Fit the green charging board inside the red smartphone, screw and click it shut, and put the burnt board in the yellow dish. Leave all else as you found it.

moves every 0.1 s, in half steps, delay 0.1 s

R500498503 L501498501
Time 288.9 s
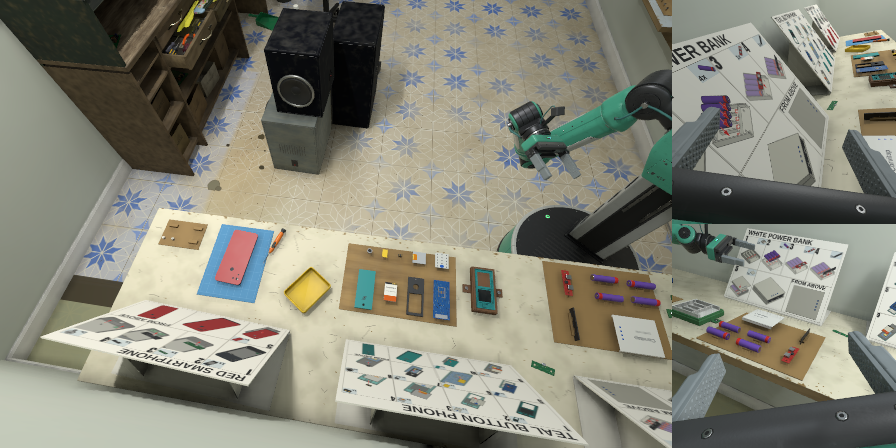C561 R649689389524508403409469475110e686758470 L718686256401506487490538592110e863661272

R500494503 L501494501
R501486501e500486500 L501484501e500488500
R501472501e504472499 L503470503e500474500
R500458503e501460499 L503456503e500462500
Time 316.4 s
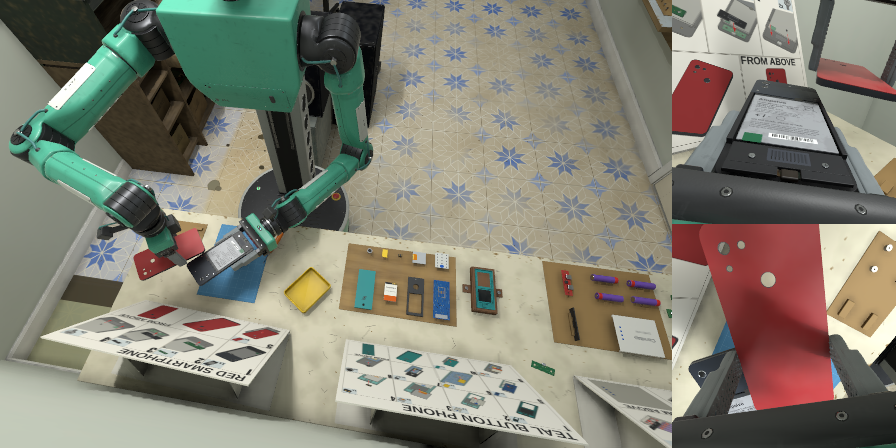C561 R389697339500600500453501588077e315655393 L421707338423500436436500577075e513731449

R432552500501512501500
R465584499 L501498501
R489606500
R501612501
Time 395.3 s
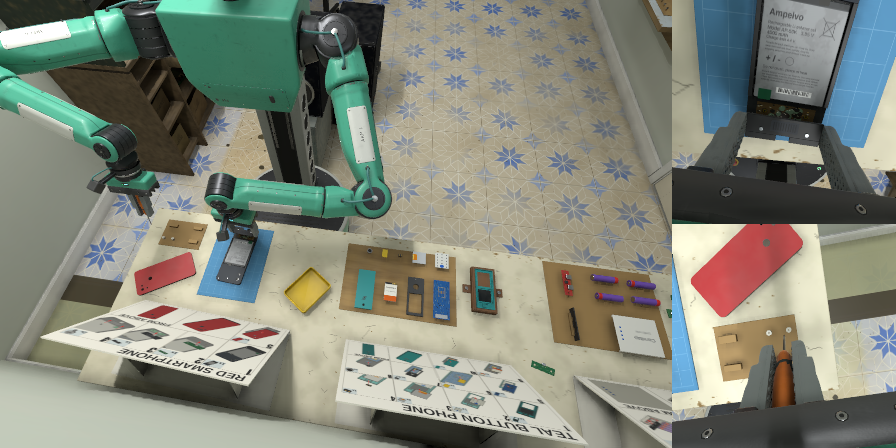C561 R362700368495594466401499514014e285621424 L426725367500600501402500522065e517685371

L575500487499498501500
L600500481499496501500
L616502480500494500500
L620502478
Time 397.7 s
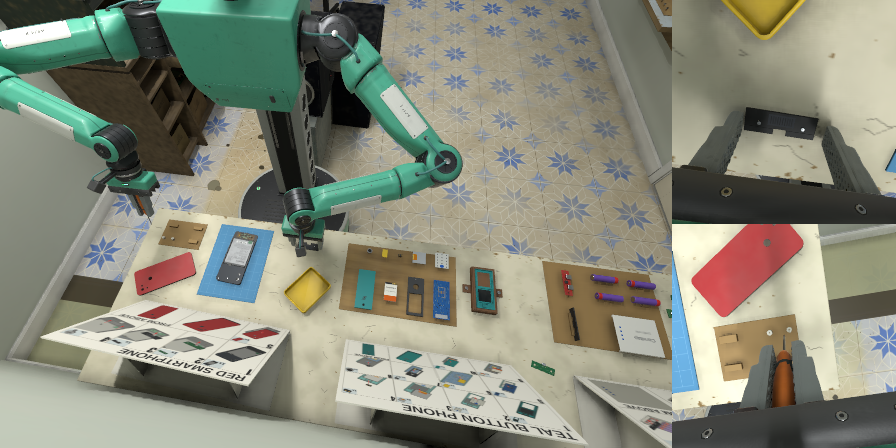C561 R363700368494594466401499514014e285621424 L471728358499600499401500516071e560674388

L411482522484502501500
L387490526482504504495
L377494528479504504500
L379496529479504504495
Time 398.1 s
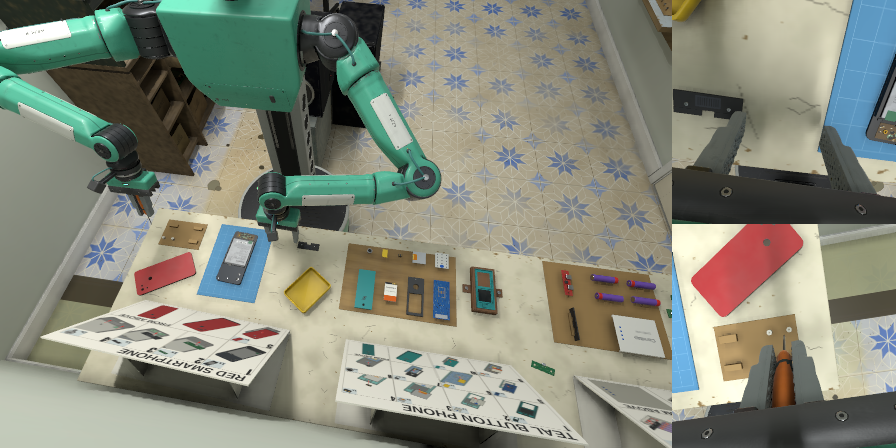C561 R362700368494594466401499514014e285621424 L452725362497599488402500518066e548679382

L381494529480504506500
L400494525484504504495e402520471
L429496517489502503500
L462498510493502501495
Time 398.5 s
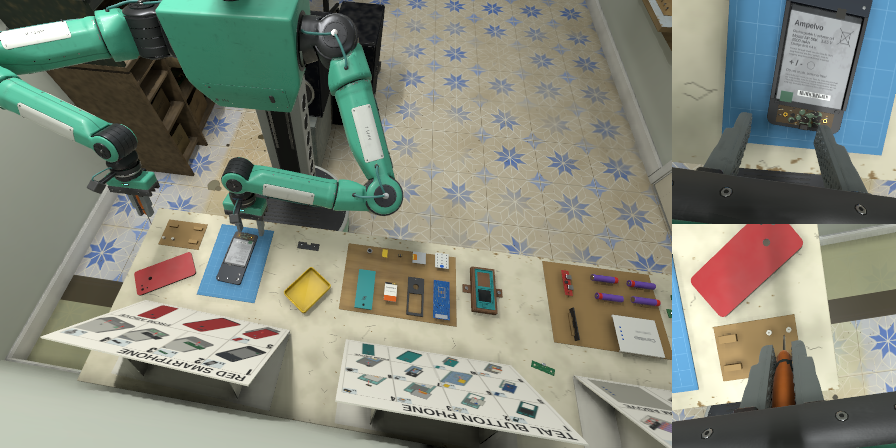C561 R362700368495594466401499514014e285621424 L429725367495597475402500521056e525686374

L486498506
L500498503499500501495
hold
L503500503500500500495
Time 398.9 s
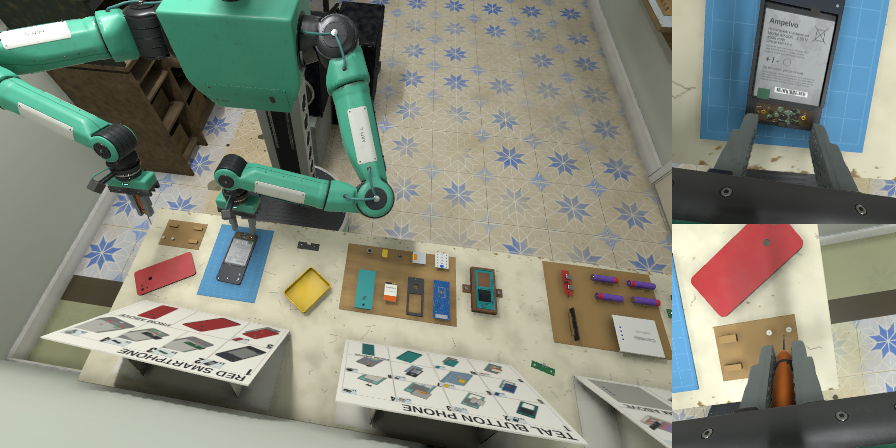C561 R362700368495594466401499514014e285621424 L425725368494596473402500521046e520687373

hold
L501502501500500500495
L501510501
L501518501500500500495
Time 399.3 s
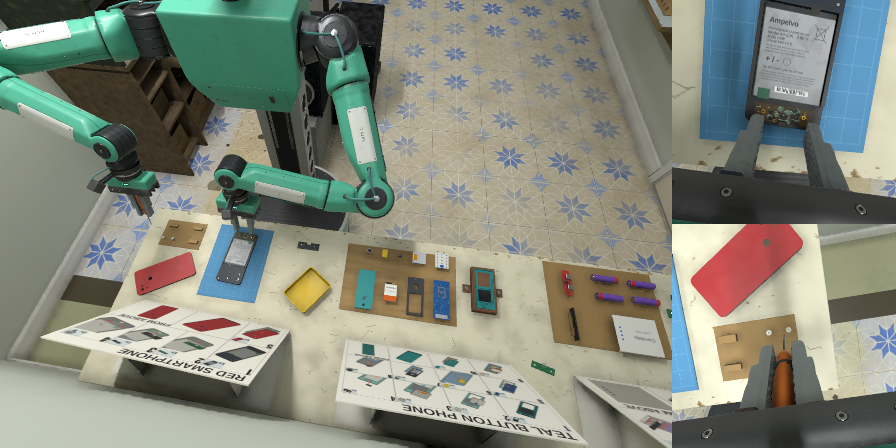C561 R362700368495594466401499514014e285621424 L425726368494596473402500521036e520687373

L503522503
L504518501499500501495
L503510500
L501504501500500500495
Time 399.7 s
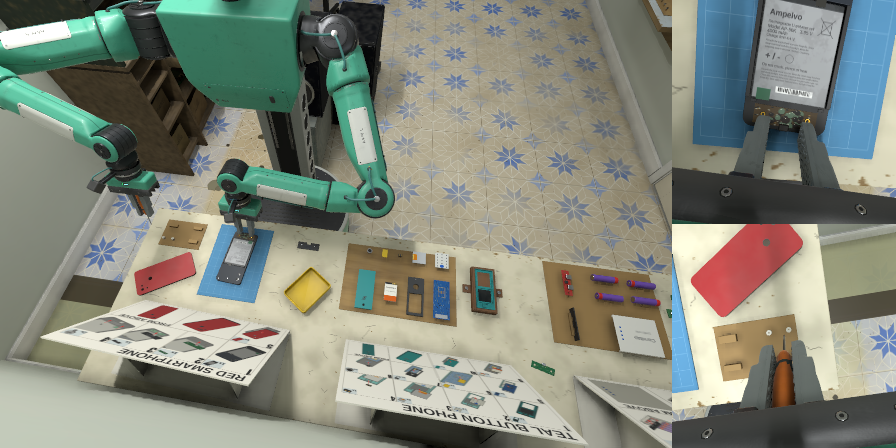C561 R362700368495594466401499514014e285621424 L426730368494596473402500521026e521688374

hold
hold
hold
L501498501500500500497
hold
